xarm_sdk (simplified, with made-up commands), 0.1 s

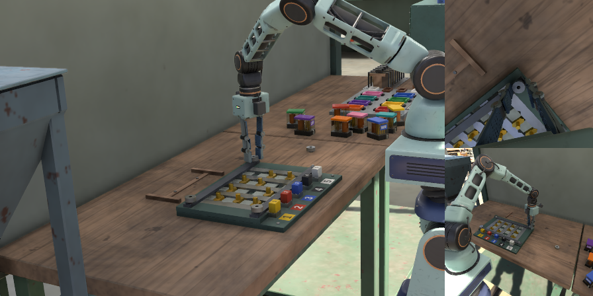R 576 -89 940, 0 0 -100, -41 -91 0, 32. Base. Camera -336 1634 1539, 49 -83 -28, -87 -49 -6
arm.set_servo_cartesian([575.9, -89.1, 939.6, -180.0, 0.1, -23.9])
arm.set_gripper_position(196)
base.move(0.0, 0.0, 0.0)

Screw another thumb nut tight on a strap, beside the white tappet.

arm.set_servo_cartesian([575.9, -89.1, 939.6, -180.0, 0.0, -23.9])
arm.set_gripper_position(0)
